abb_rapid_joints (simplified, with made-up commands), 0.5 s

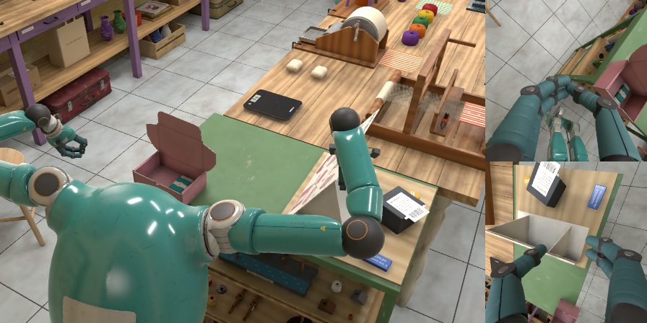R joints 107 125 -68 116 -78 93 19, 354 -504 1146, 31 -17 -94, -95 -2 -31, 60, tips 0 -39 145, 12 37 147, -12 38 147. L joints 137 123 -121 132 -90 59 -29, 402 382 1000, 45 -15 -88, 36 -87 33, 0, tips 0 7 145, 12 -2 146, -12 -2 146. Torso joints 452. Base. Camera -755 -456 2057, 75 18 -63, 25 -97 2
T_ROB_R: MoveAbsJ [107.5,124.6,-67.6,116.2,-78.2,93.4,18.9], v10, fine, tool0;
T_ROB_R: g_MoveTo 59.7;
T_ROB_R: Set_thumb [0.0,-39.2,145.4];
T_ROB_R: Set_index [11.5,37.4,146.7];
T_ROB_R: Set_middle [-11.5,37.8,146.6];
T_ROB_L: MoveAbsJ [137.0,123.3,-120.9,131.8,-90.0,59.5,-29.0], v10, fine, tool0;
T_ROB_L: g_MoveTo 0.0;
T_ROB_L: Set_thumb [0.0,7.4,144.6];
T_ROB_L: Set_index [11.5,-2.0,146.1];
T_ROB_L: Set_middle [-11.5,-2.2,145.7];
Set_torso [451.7];
Set_base [0.0,0.0,0.0];

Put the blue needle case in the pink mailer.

T_ROB_R: MoveAbsJ [101.6,125.3,-82.8,106.3,-79.2,86.8,17.6], v300, fine, tool0;
T_ROB_R: g_MoveTo 59.8;
T_ROB_R: Set_thumb [0.0,-39.4,145.4];
T_ROB_R: Set_index [11.5,38.2,146.7];
T_ROB_R: Set_middle [-11.5,37.7,146.7];
T_ROB_L: MoveAbsJ [136.8,123.0,-121.3,131.7,-90.2,59.1,-28.9], v10, fine, tool0;
T_ROB_L: Set_thumb [0.0,6.3,143.7];
T_ROB_L: Set_index [11.5,-1.2,145.8];
T_ROB_L: Set_middle [-11.5,-2.3,146.1];
Set_torso [452.8];
Set_base [-0.1,-0.1,0.0];
